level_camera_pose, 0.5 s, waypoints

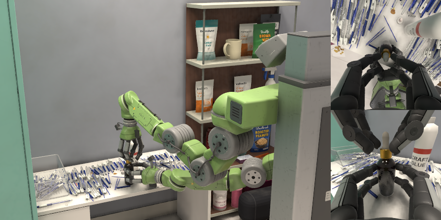R -164 807 1713, -85 9 53, 53 -1 85, 34, tips 18 -24 146, 18 26 146, -18 26 146, -18 -24 145. L -155 734 1705, 0 100 0, 67 0 74, 19, tips 18 17 147, 18 -18 147, -18 -18 146, -18 18 146. Camera 867, 0 29 96, 100 1 0
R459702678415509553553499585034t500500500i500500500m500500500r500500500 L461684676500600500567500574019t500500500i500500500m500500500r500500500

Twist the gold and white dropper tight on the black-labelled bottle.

R459702678415509553553499585019t500534483i500452473m500453473r500546474 L461684676500600500571500571004t500493500i500506500m500508500r500492500
